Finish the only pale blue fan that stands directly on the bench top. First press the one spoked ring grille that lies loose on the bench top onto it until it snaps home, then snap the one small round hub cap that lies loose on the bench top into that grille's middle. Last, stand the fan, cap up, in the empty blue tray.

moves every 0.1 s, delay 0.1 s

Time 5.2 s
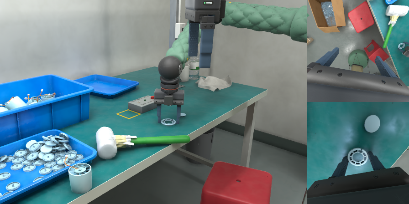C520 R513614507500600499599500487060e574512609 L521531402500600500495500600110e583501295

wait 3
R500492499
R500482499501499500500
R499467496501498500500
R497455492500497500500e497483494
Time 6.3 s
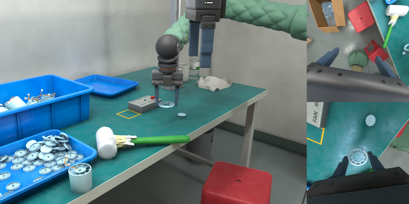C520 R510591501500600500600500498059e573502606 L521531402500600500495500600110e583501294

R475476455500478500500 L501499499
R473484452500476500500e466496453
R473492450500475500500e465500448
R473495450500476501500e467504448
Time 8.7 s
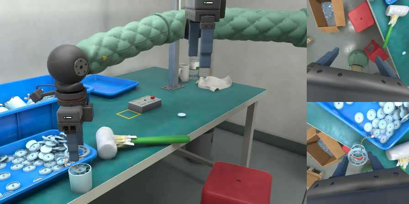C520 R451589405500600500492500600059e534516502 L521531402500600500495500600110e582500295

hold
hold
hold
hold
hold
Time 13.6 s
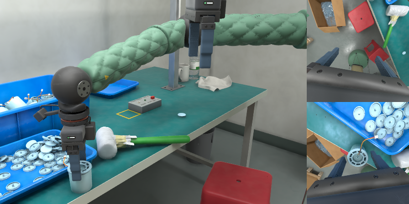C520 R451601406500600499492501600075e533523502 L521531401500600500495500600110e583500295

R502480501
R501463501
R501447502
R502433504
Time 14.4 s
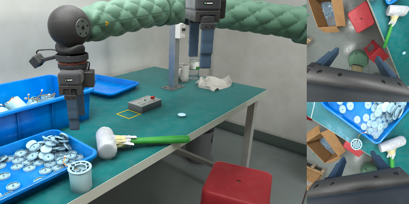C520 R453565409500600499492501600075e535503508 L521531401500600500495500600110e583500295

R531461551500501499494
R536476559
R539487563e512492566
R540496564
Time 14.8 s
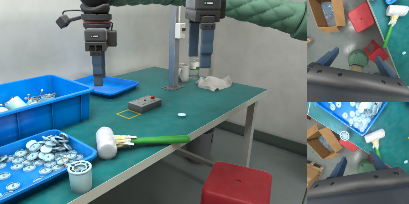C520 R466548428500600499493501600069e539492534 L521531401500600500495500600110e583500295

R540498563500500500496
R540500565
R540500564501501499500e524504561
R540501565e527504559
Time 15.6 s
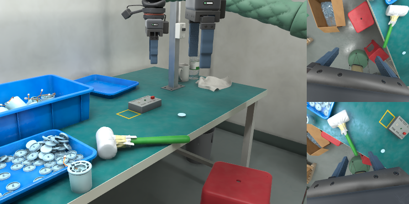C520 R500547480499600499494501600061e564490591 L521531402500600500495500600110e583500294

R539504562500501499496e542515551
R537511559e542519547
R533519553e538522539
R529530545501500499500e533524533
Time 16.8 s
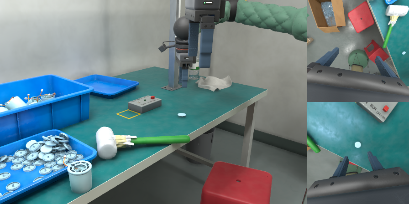C520 R528582524500600500495500600057e599512628 L521531402500600500495500600110e583500295

R501537499
R501535499
R501530499
R501521499
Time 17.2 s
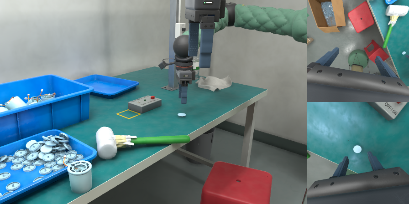C520 R528599524500600500495500600057e597517627 L521531402500600500495500600110e583500295

R501513499
R501506499
R501502499
hold
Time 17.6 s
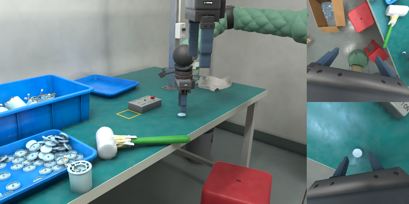C520 R528606524500600500495500600057e596520627 L521531402500600500495500600110e583500295

hold
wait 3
R501498498
R501498497
hold
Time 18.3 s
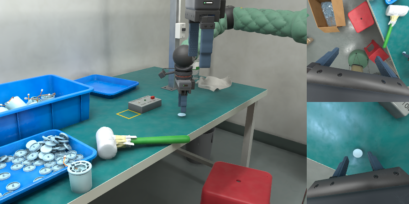C520 R528606524500600500495500600057e596520626 L521531402500600500495500600110e583500295

hold
hold
R501504500e494499496
R501510500
R501513499
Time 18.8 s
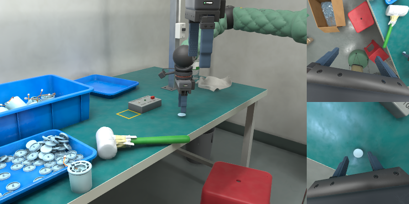C520 R528607524500600500495500600057e595520626 L521531402500600500495500600110e583500295

R502512499
R501508499
R501503499
R501500499
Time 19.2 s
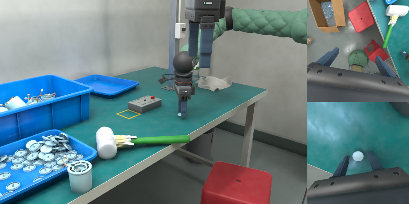C520 R528613524500600500495500600057e594521626 L521531402500600500495500600110e583500295

R501499500
R501499500500501500464
hold
hold
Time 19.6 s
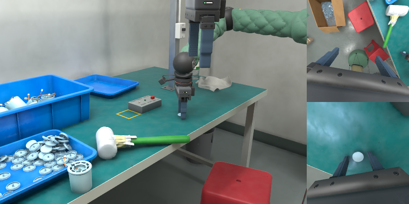C520 R528613524500600500495500600057e594522626 L521531402500600500495500600110e583500295

hold
hold
hold
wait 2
R501490499501499500500
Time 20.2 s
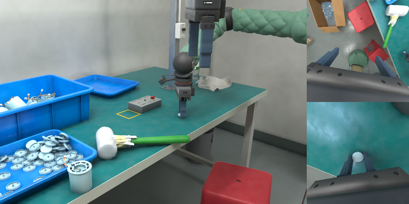C520 R528613524500600499496501600032e594522626 L521531402500600500495500600110e583500295

R501480499
R500463499
R500450500e502483500
R501440499e504479502
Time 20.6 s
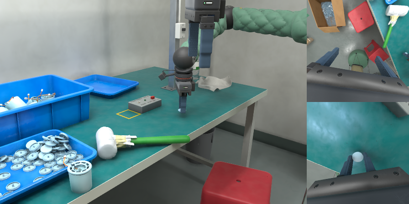C520 R528605524500600500495500600032e595519626 L521531402500600500495500600110e583500295

R501436499e502479499
R500436498e500480498
R499438496e497481496
R495439490e490480491
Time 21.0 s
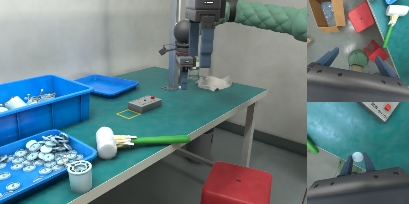C520 R528580524500600500495500600032e598511627 L521531402500600500495500600110e583500294

R491442483e482477484
R485447474e473474476
R480453464
R475465456
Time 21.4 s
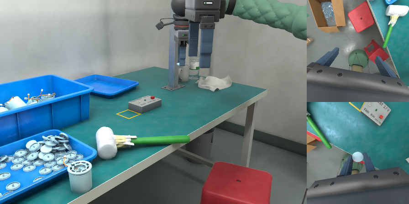C520 R523556518500600500495500600032e593501622 L521531402500600500495500600110e583500295

R472476451
R469486448500500501500e454486452
R469493447e456489450
R469497447e459493450
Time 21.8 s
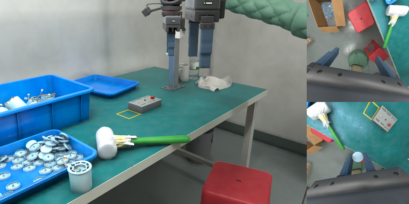C520 R511545498501600501495499600032e576492606 L521531402500600500495500600110e583500295

R469498447e460496447
R469498448e463498446
R469499447e464501443
R469500448e467502442
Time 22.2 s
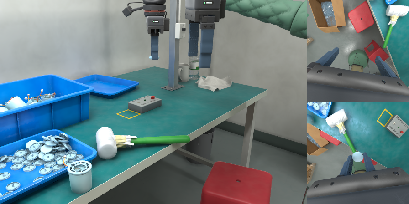C520 R497545476501600501495499600032e560489585 L521531402500600500495500600110e583500294

R468499448e470502441
R468498449e473504440
R468498448e475506437
R468499448e477508435
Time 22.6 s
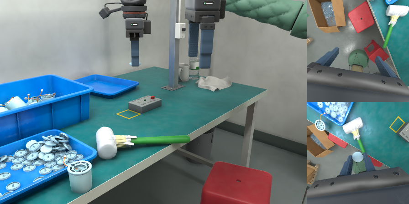C520 R483545454501600501495499600032e548488562 L521531401500600500495500600110e583500294

R468500449e480509434
R469502450
R470505453
R472512456
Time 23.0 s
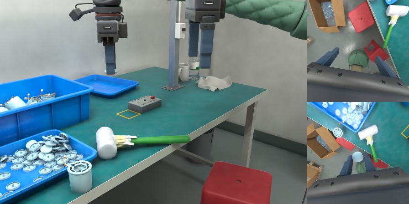C520 R468545431501600501495499600032e540489536 L521531401500600500495500600110e583500294

R474519459
R478527466
R481534472
R486538481
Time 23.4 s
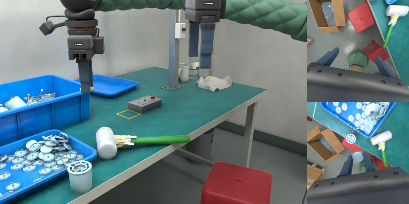C520 R457553413501600501495499600032e536496513 L521531401500600500495500600110e583500295

R490541486
R494542493
R497541495
R499536499e499524483
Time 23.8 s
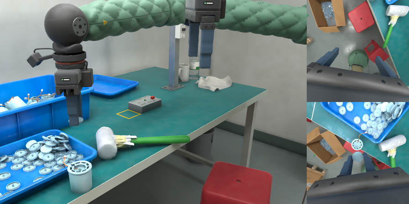C520 R452571406500600501495499600032e534507503 L521531401500600500495500600110e583500295

R500532501e499523485
R501522502
R501515501
R501510501
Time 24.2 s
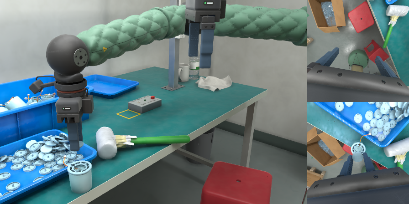C520 R451585405500600501495499600032e534513502 L521531401500600500495500600110e583500295

R502508501
R502504502
R501501502
hold
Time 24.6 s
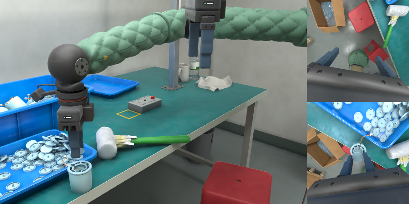C520 R451589405500600501495499600032e534516502 L521531401500600500495500600110e583500295

R501499501
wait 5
R501498502
hold
hold
hold
R502504502
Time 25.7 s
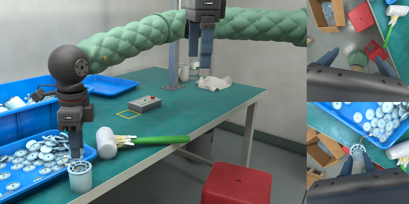C520 R451589406500600501495499600032e534516502 L521531401500600500495500600110e583500295

R502510502
R502515502499500500500
R502514502
R502512502
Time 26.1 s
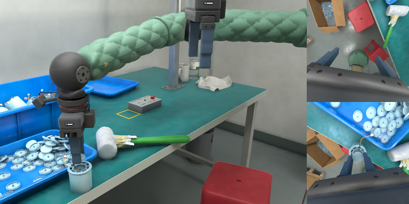C520 R451594406500600500495500600032e533518502 L521531401500600500495500600110e583500295

R501508501
R501504501
R501502501
R501501501
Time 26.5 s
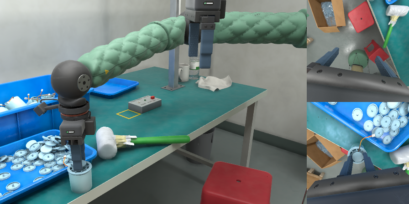C520 R452598406500600500495500600032e533521502 L521531401500600500495500600110e583500295

R501501501500500500512
hold
hold
hold
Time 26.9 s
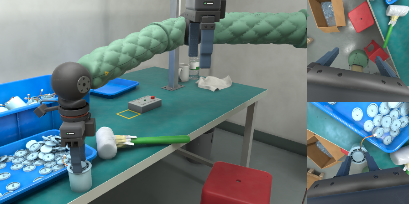C520 R451599406500600500495500600044e533521502 L521531401500600500495500600110e583500295

R502497501
R502493501
R501490501
R501491501
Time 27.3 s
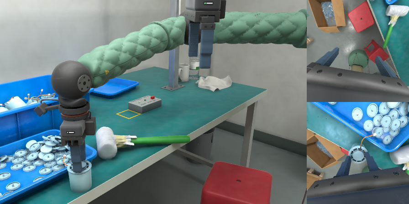C520 R452597406500600500495500600044e533521502 L521531401500600500495500600110e583500295

hold
hold
R501498501500500500469
hold
hold
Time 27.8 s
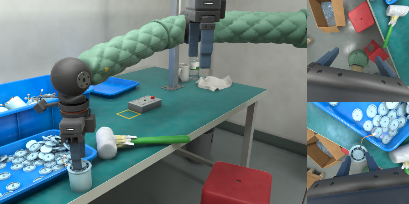C520 R452596406500600500495500600044e533520502 L521531401500600500495500600110e583500295

hold
hold
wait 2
R501501501
R501504501
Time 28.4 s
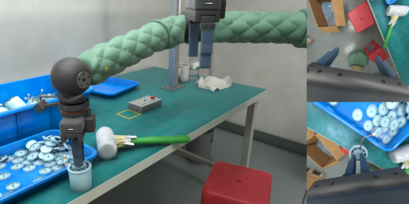C520 R452596406500600500495500600013e533520502 L521531401500600500495500600110e583500295

R501506501
R501506501
R502507501
R502509501
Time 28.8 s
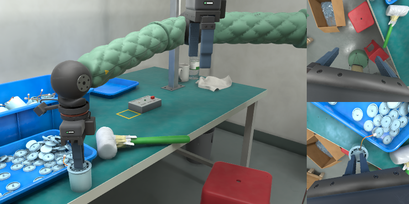C520 R452598406500600500495500600013e533521502 L521531401500600500495500600110e583500295

hold
hold
R501504501
R501500501
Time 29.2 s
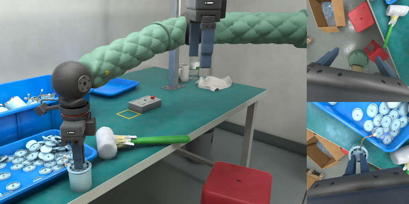C520 R452598406500600500495500600013e533521502 L521531401500600500495500600110e582500295

R501497501
R501495501500500500529
hold
hold
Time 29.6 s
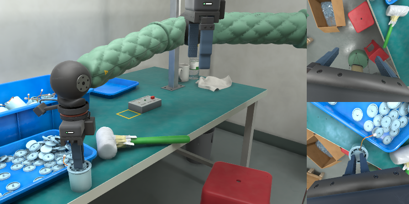C520 R451598406500600500495500600014e533521502 L521531401500600500495500600110e583500295

hold
hold
R501500501
R501502501
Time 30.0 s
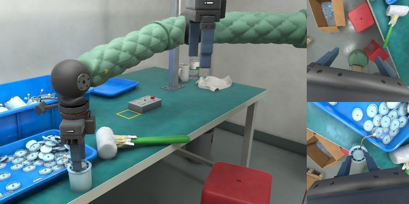C520 R452597406500600500495500600042e533521502 L521531401500600500495500600110e583500295

R502502501
hold
hold
R501498501500500500479
